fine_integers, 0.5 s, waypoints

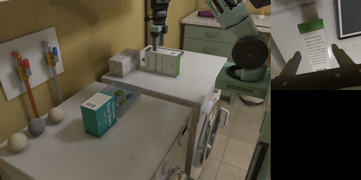R 681 -305 156, 0 0 -100, 0 -100 0, 78. Camera 177 785 591, 44 -74 -51, -86 -50 -3
68058,-30532,15601,31415,13,33,7792

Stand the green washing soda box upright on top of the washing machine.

68130,-30748,12863,31432,6,95,7794
